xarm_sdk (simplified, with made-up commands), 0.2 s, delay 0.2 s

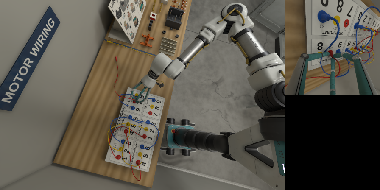R 527 -228 69, 34 51 -79, 44 66 61, 13, tips 0 -20 200, 6 6 196, -8 6 197. Base. Camera 565 -60 847, -10 -25 -96, -99 -7 12
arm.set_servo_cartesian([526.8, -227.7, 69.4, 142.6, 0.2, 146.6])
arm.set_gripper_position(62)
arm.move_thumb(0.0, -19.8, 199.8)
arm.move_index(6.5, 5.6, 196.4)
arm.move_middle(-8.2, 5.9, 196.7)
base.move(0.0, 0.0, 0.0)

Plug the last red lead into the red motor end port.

arm.set_servo_cartesian([529.0, -225.5, 72.8, 143.0, 0.1, 146.6])
arm.set_gripper_position(32)
arm.move_thumb(0.0, -19.9, 199.8)
arm.move_index(-6.3, 2.0, 192.3)
arm.move_middle(2.3, 0.3, 193.7)
base.move(0.3, 0.1, 0.0)
